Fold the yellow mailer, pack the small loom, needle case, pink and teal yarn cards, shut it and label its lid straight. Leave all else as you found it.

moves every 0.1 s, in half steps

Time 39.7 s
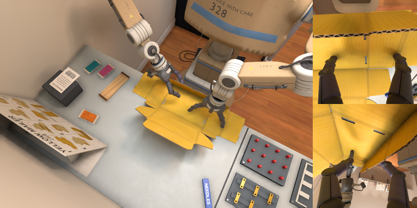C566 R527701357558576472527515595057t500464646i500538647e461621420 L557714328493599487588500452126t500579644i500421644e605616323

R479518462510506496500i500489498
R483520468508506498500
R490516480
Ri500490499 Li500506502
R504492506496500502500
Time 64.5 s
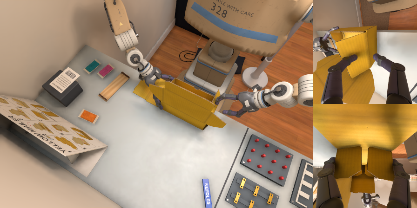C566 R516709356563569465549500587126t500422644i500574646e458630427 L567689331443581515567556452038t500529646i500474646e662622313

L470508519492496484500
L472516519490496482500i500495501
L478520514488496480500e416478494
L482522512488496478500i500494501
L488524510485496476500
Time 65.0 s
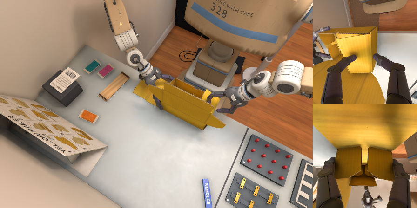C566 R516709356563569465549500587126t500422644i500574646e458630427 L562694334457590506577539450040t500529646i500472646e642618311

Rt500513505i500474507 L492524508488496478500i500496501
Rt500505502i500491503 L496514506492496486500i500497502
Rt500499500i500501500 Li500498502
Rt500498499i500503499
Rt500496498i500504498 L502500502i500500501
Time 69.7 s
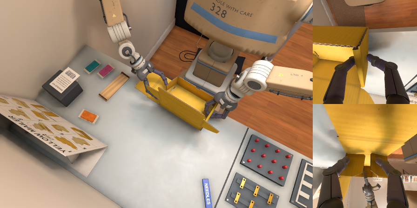C566 R507707362561570463551500586081t500446649i500544650e455627436 L561708330469594487581519445004t500511645i500490645e625620314

Rt500504496i500502496
Rt500515499i500497498
Rt500514499i500490499
Rt500509500i500496500
R504496500t500504500i500495500 L506498502
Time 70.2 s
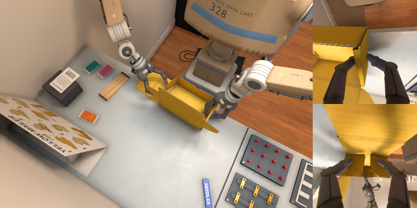C566 R507707362561570463551500586061t500462646i500539647e455627436 L561708330469594487581519445005t500511645i500490645e625620314

R504496500500500502500t500502500i500494499
R506496502t500512498i500481496 L506498504
Rt500505499i500494499
Rt500498500i500504501 L504498504
R504496502 L504498504
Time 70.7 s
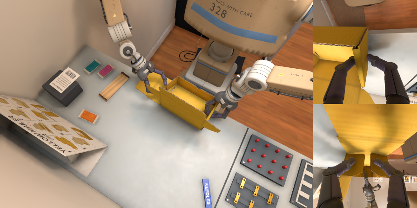C566 R508707362561571463551500586049t500466645i500532646e455627435 L562709331469594487581519445005t500511645i500490645e625620314

R506498502 L504496504
R506498502 L504496504
R508498502
R508496502 L504498504
hold
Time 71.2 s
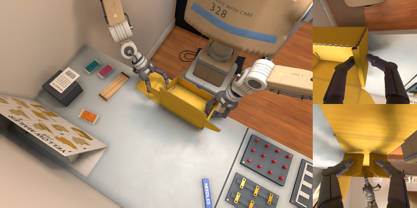C566 R509707362561571464551500586055t500464646i500536647e455627435 L562709331469594487581519445005t500511645i500490645e625620314

R508496500 L504498504502498502500
R514498496
R524498491
R532498487 L504496504
R536496485
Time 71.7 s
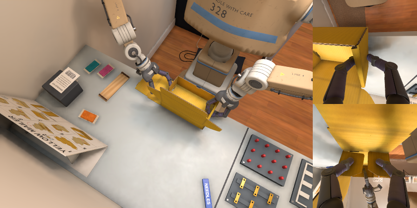C566 R514707360560571464551500586055t500464646i500536647e456628433 L562709332468594488582520446005t500511645i500490645e626620314

R538496483500498500500
R540496481
R540498479
R540498479t500499501 L502498504
R538498481
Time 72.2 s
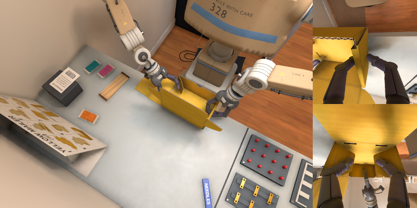C566 R523707355561571464550500586055t500464646i500536647e459630426 L563709332468594488582520446005t500511645i500490645e626620314

R528496487
R516498494 Lt500494498
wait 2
Ri500501500
hold
R502494500500502500500t500505500i500496500
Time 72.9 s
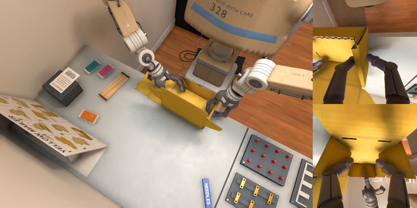C566 R526707353561571464550500586056t500463647i500536647e460630423 L563709332468594488581520446005t500512645i500490645e626620314

R512466494504510502500i500495500 Lt500495498i500510495
R526436487510518502500t500506500i500495500e506458480 Lt500496498i500509496
R538428479518528502500t500502500i500499500 Li500508496
R543438473524538499500t500507498i500491498 Lt500496499
R547450461534552495500t500513497i500483496 Lt500497499
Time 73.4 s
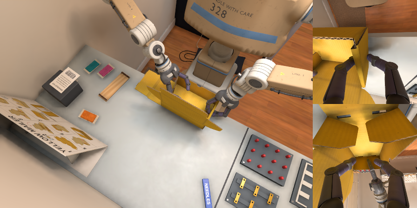C566 R532695349553575461566491574041t500471646i500529646e463622417 L563709332468594488581520446005t500512645i500490645e625620314

R547460451544566493500t500515496i500479494 Li500507496
R547472447548574491500t500495501i500505501 L502498500498500498500i500507497
R547480445546580491500i500512503 L502498500496500496500
R547490447544588493500 L500500502496500494500i500508497
R547500449544594495500e610482423 L500502504496500492500
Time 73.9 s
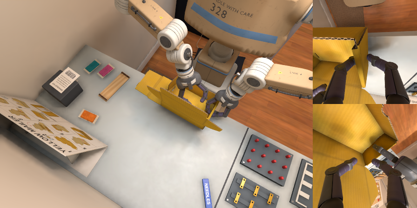C566 R543689335534587465594467510037t500472646i500526646e482615397 L563709332471595486582517445005t500512645i500490645e623619315

R543510455538590495500 L500504504494500490500
R533516463528578499500 L500506504494502490500t500495499i500510496
R522522480516550500500 L500508504494502490500t500494498i500512495
R508522494506522500500 L500508504496500490500t500493497i500513494
R498514502 Lt500492497i500515493
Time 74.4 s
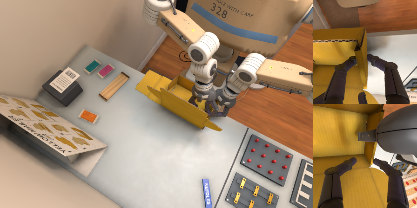C566 R550694327518594471583470452040t500471646i500528646e502616386 L562709332478596481583508444004t500511645i500490644e616618317

Lt500490496i500517492
Lt500489496
hold
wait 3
R498498504
hold
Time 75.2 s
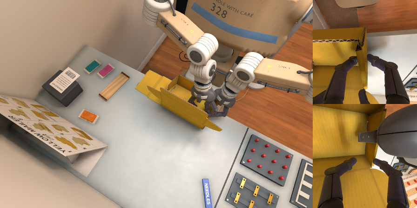C566 R550695327518594471582469452040t500471646i500528646e502617386 L562709332479596481583507444003t500511645i500491644e615618318

hold
hold
R498502502 L502506502
R498508500
R498512500
R498512502
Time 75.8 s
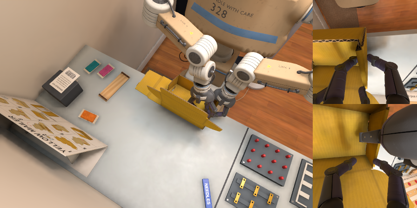C566 R549697327518594471582470452040t500471646i500528646e502618386 L562709332479596481583507444003t500511644i500491644e615618318

R494512506 L502508502
R492516508i500500501 L502508500
R490518510
R490520510 L502508500500500500500
R490522510i500495501
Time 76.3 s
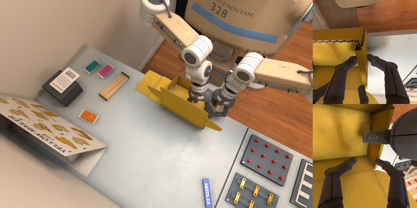C566 R548698328520593469582467453046t500471646i500534646e499619388 L562710332479596481583507444003t500511644i500491644e615618318

R490522510i500492502
Ri500496500
R500498504i500499500
hold
R500498502i500501500
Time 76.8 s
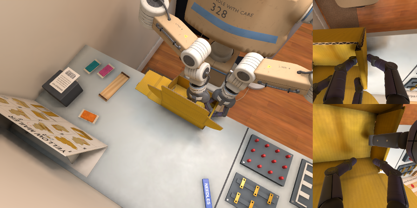C566 R547701329518594471582469452039t500471646i500527647e499621388 L562710332479596481583507444003t500511644i500490644e615618318

hold
Rt500499500i500502500
R498490504t500497500i500504500
R496480504
R494474506
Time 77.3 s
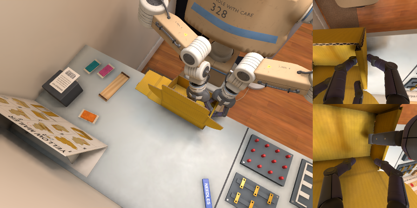C566 R546699329518594471582469452046t500469646i500531647e498620388 L562710332479596481583507444003t500511644i500490644e615618318

R494472506
R496472504
R498476504 Lt500491497
R498484504 Lt500496499i500508497
Lt500501500i500500501
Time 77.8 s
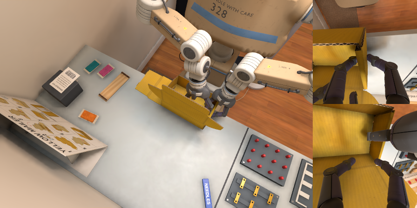C566 R545694330518594471583469452046t500468646i500531647e497617388 L562710332479596481583507444004t500511644i500490644e615618318

Lt500502500i500498500
Lt500504500i500496500
Lt500513500i500488500
Lt500520501i500476501
Li500481501
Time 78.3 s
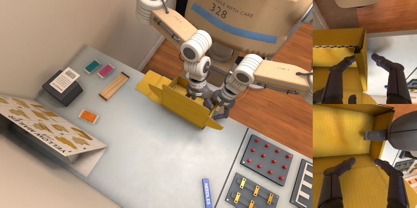C566 R545694330518594471582469452046t500468646i500531647e497616388 L563711331479596481583507444038t500528645i500473646e615619318

Lt500509501i500489501
hold
Rt500501500i500498500
R492492512t500502500i500496499 L500492500500500496500t500501500
R481482524502500502500t500507499i500489498 L498484500500500492500
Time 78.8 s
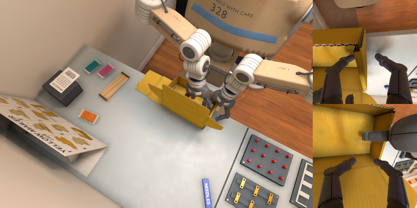C566 R544693331518594471582470452042t500470646i500529646e496616389 L563710331481596481583506444050t500534646i500466646e615619318

R463470541502500504500t500503499i500495499 L496472500502498488500
R447464559502502504500t500508498i500489497e445470531 L496462500504498486500e480462514
R438470571502500502500t500498501i500504501 L494452500506498488500e484444514
R432482582 L494440498506498492500e494438512
R430494590504498496500 L494434498508500494500e500442512
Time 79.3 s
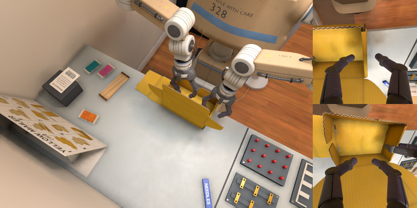C566 R529687347516595472583472452037t500472646i500526646e481611398 L561699330490598485584501446051t500534646i500466646e611608321

R424502602506496494500 L494428498508500494500t500499500i500501500e504438514
R422508608504492492500 L488442502t500495500i500505500e496454516
R423510614502492490500 L482464508502500498500
R429518620498492490500 L466484519t500499500i500501500
R437534623496490492500 L449494531t500496499i500507499
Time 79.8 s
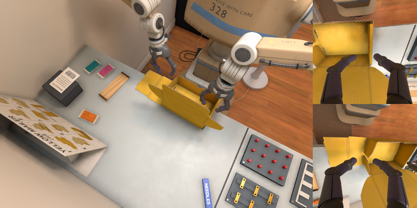C566 R510690376525593473583465457040t500471646i500528646e457616428 L555689332492599488584500446043t500530646i500470646e609598325

R443552617492490494500 L443502535t500499500i500501500
R450562601490490498500 L455512527t500494499i500509498
R458568577480488508500 L472532517t500500501i500499501
R465568551468488521500 L486556508i500498501
R475564533461492529500 L494570502
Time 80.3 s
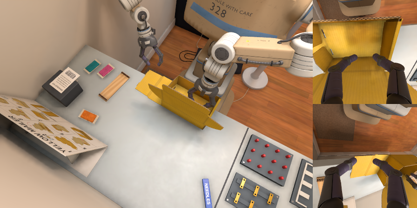C566 R498707396522588458589464472040t500471646i500528646e452627465 L546698338493599488584500446038t500528646i500473647e598604331

R487556522457498531500 L498568500t500501500
R492548516461508529500 L500556500
R498538512473524523500 L502542500e490528504
R504532508480534514500e520568510 L504536498e492520504
R508526504484540508500e532598501 L502526498
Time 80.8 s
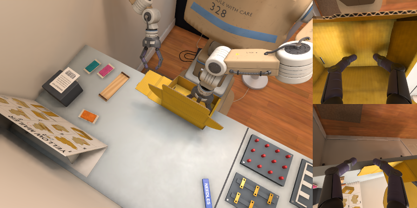C566 R496718398497577436591475466040t500471646i500528646e458638479 L545711337492599488584500446040t500529646i500472647e595613331

R508526504484546506500e554632499 L502520500
R506524508486542506500 L502514502
R504516510492526504500 L504512502
R502504502 L504512502
R502498494496504500500
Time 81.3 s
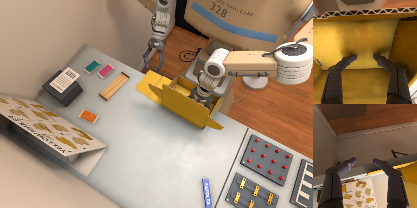C566 R496723400480572434581475448040t500471646i500528646e468660479 L545713337492599488584500446040t500529646i500473646e594615332

hold
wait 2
Li500499501
hold
R506496498 Lt500499501
hold
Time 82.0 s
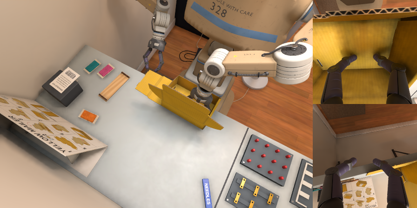C566 R496722399480572433581474447040t500471646i500528646e468661479 L545713337492599488584500446040t500529646i500473646e594615332

Li500498502
hold
hold
R496500484500500506500
R487502468498502510500
R483504462498502510500
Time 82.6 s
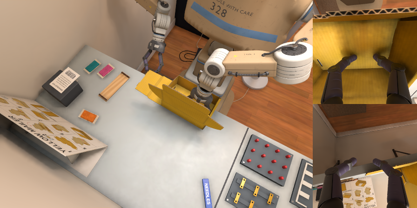C566 R495723396477571433582476447040t500471646i500528646e469663477 L545713337492599488584500446039t500529646i500473646e594615332

R483500466498502508500 Lt500499500
R490484482500500502500
R496462494500500494500
R498450496498498480500
R502448496493496470500 Li500497501
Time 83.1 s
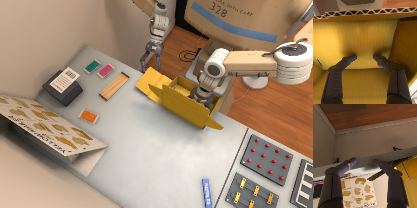C566 R492718391479570432581473448040t500471646i500528646e464657475 L545713337492599488584500446039t500529646i500472646e594615332

R504450498493486468500
R508448494491470470500
R508448488490452480500 Li500497502
R512448480488440490500
R517448474488448486500
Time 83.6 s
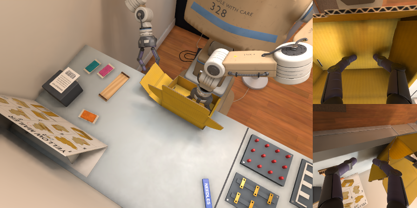C566 R494705387514565425586455477039t500471646i500527646e458633482 L545713337492599488584500446040t500529646i500472646e594615332

R523452471492464478500
R531454467497474472500
R537458465503482470500i500502501
R541462461513490474500
R541468459522496480500 Lt500498501
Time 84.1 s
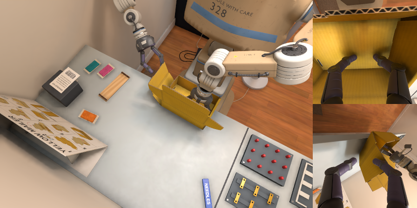C566 R502694379543558431577436494040t500471646i500528647e455632476 L545713337492599488584500446039t500529646i500472646e595615332

R539472457528500481500 Li500496502
R535476455532502485500i500501500e486498406
R533478453538504495500 Lt500499500
R529482453540506505500
R527486461532508509500i500501500
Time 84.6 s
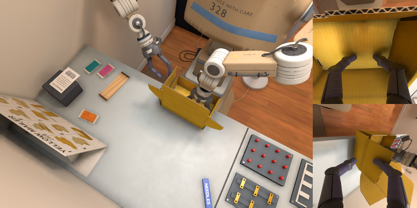C566 R511689368547572449571435473040t500471646i500528647e452631452 L545713337492599488584500446039t500528646i500472647e595615332

R529492469522506511500i500502499
R529498477514504512500 L504512502
R532504481512502514500
R530508483510504516500
R528514485510504518500i500503501 Lt500499500
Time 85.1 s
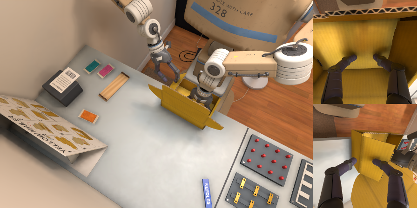C566 R517690362537583459576448462039t500471646i500527645e456628431 L545713337492599488584500446039t500528646i500472647e595615332

R526518487512504520500
R522522490514504522500i500503502
R516524494514504522500
R512524498514504522500e544474433
R510526498510504522500e545468439
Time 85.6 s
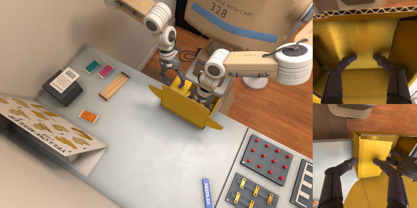C566 R521696360520593468582467454041t500471646i500529647e466624413 L545713337492599488584500446039t500528646i500472647e595615332

R510526498508504522500t500501500e545480445 Li500496501
R506530498508506522500t500505499i500494499e547482447
R502530496507506524500t500509498i500487497e551478447
R498534494507504524500t500508498i500486497e555480449
R496530492505504524500t500502499i500493498e557482455
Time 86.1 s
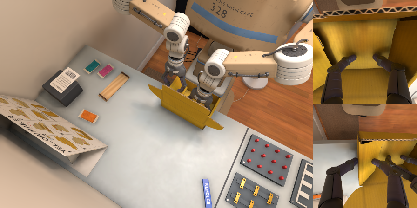C566 R521703359500597474585486449029t500477645i500523645e478617400 L545713337492599488584500446040t500528646i500471646e594615332

R496532494504506522500t500504499i500495499e555494459 Lt500500501
R496528496502504520500t500506499i500496500e551498465 Li500497502
R498518498500502512500t500507499i500495500 Lt500501501
Rt500506499i500493499
Rt500507498i500492498
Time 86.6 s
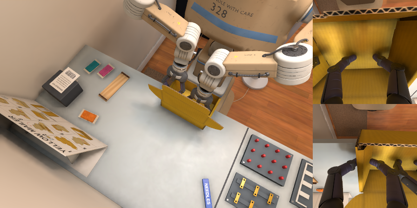C566 R520709358486596476584499446021t500481644i500519645e487616393 L545713337492599488584500446039t500528646i500472646e594615332

Rt500508498i500490497
Rt500509498i500489497 Lt500501500
R500500500500500498500t500510497i500488496
R498500500498498496500t500511497i500486496 Li500497502
R496500502496498494500t500512496i500484495
R494500502496498492500i500483494 Lt500501501
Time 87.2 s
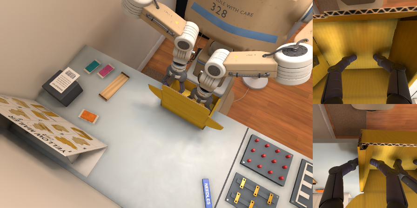C566 R519709358488596475585496447019t500483645i500519645e485616394 L545713337492599488584501446040t500528646i500472646e595615332

R494500500496496492500t500512495i500480493
R494500502494496490500t500512495i500479492
R494498502492496488500t500513495i500477491
R492496502490496486500
R494496502492496488500t500513495i500474489
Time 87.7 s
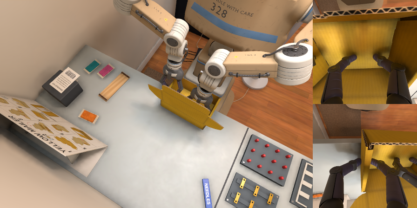C566 R518709359498595469585486450018t500486644i500520646e477618401 L545713337491599488584501446039t500528646i500472647e595615332

R494494502494496490500i500472487
R496490502496498494500t500513495i500470486
R498488502t500513494i500469485
Rt500515493i500467483 Lt500502501
Rt500517492i500468483
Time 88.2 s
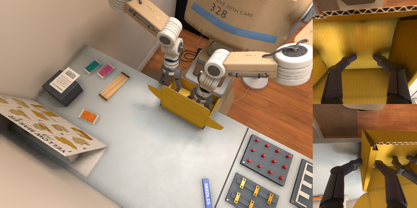C566 R517709359502594467585481452010t500487644i500514645e473619404 L545713337491599488584501446039t500528646i500472647e595615332

Rt500518492i500471484
R502490500t500519491i500475486 Li500496501
Ri500474485 L506510502
Rt500518491i500475486 L500486502504502502500
Rt500513494i500481491 L492458502506502508500
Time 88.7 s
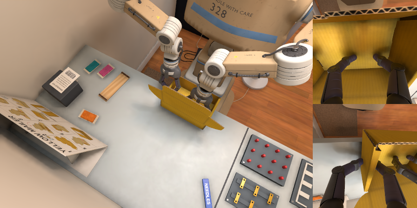C566 R517708359503594466585480452003t500490644i500510644e473619404 L545712337491599489584501446042t500529647i500471647e595615331

R504496502502500502500t500506498i500490496 L478430504508502514500i500499501
R504500502502500504500t500503500i500495499 L464418513510504518500t500499499i500502499
R504504502504502506500 L437414525512504522500i500503499
R502506502504504508500i500495498 L415424534513504524500
R504506502506504510500t500505498i500493497 L409456538513504524500e477494523
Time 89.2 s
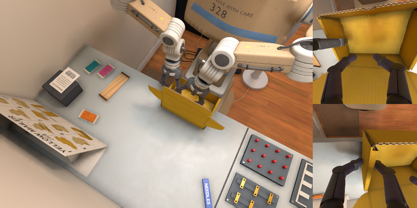C566 R517709359499595469585485450006t500489645i500511645e476618402 L531693342475597499581520444041t500529646i500471647e598607330

R502506502506504510500 L421488532510504520500e473512523
R504506502506502510500t500505498i500492497 L454512519506502512500
R504508502506502508500t500506498i500490497 L480522508
Rt500507498i500488496
Rt500508497i500486495 L502504502500500502500
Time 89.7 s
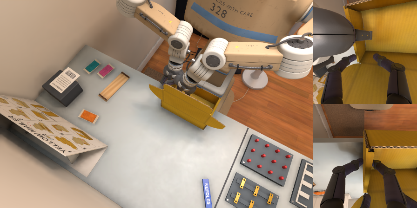C566 R517709359491596473585493448004t500490644i500511645e482617397 L519695346467594504578530444041t500529646i500471647e593610334

Rt500510496i500484493
Rt500511495i500482492
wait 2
L504498500
L506500500
hold
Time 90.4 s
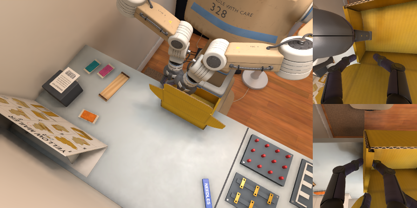C566 R517710359491596473585493448004t500490644i500511645e482617397 L519695346466594504577530444041t500529646i500471647e594610333

hold
hold
L504502498500498500500
R502506500 L508508494500496500500
R502506500500498500500 L510512492
L510510496
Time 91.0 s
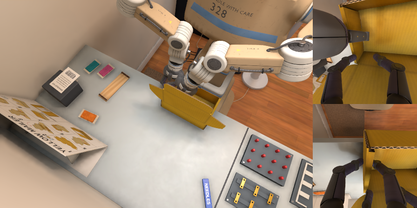C566 R517710359491596473585493448004t500491644i500511645e482617397 L520697345466594504578530446041t500529646i500471647e595612332

R504506498 L508508498
R504506498500498500500 L508506498
L506506498
R502506498 L506504498
hold
